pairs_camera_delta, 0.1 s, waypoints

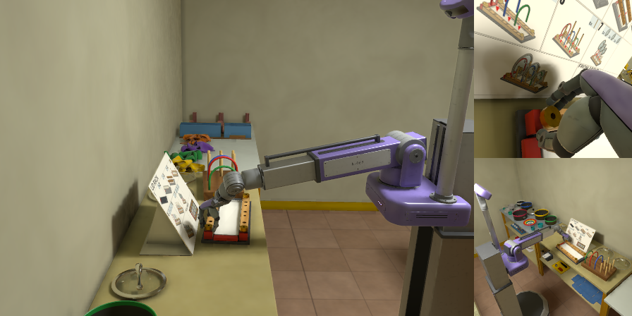R -109 262 1730, 0 95 30, -77 -19 60, 39, tips 15 22 122, 24 75 123, 6 76 123, -8 30 72, -18 32 65. Base. Camera 1659, 2 -96 -29

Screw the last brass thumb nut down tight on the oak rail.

position x=+0 y=-1 z=+0 rotation rx=+0.3 ry=-37.1 rz=-11.1 thumb thumb_x=+0 thumb_y=+0 thumb_z=+0 index index_x=+0 index_y=-1 index_z=+0 middle middle_x=+0 middle_y=-2 middle_z=+0 ring ring_x=+0 ring_y=+0 ring_z=+4 little little_x=+0 little_y=+1 little_z=+3 | base forward=+0 left=-1 turn_left=+0.0
